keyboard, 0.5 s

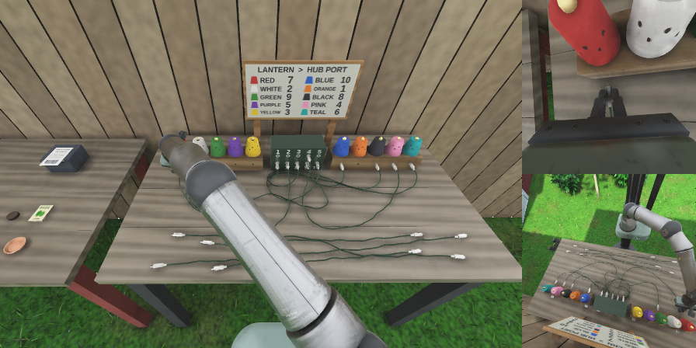R -326 657 665, -19 89 42, 98 20 1, 11. Base. Head 0 46. Camera 704, 0 72 70, 100 0 0

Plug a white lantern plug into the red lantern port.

> a1 r1 w15 x11
